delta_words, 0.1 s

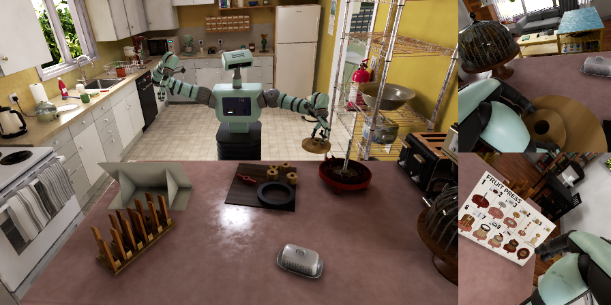R -368 458 1456, 0 100 0, -42 0 -91, 81, tips 13 -10 103, 18 89 104, 3 90 105. L 386 606 1140, -43 87 -26, -53 -1 85, 27, tips 13 -12 105, 12 -65 105, 5 -38 53. Base. Camera 879, -3 50 87, 100 5 0

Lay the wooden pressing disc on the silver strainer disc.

R right 0 tipaway 0 L right 48 up 21 away 6 tipaway 0 close 15t502479496i502520496m500500500 B500500500
